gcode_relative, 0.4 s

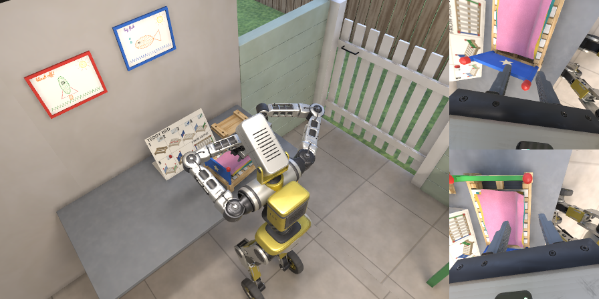R 384 -233 271, 6 1 -100, -94 -33 -6, 53. L 359 -34 271, 34 4 -94, -94 -10 -34, 47. Base. Camera -561 621 1606, 56 -36 -75, -60 -79 -7

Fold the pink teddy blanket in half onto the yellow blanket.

T1 G91 G1 X-4.8 Y-10.9 Z11.0 A0.0 B-0.4 C0.0 S110.0
T2 G91 G1 X-4.7 Y34.9 Z17.0 A-0.4 B1.6 C-1.4 S108.4
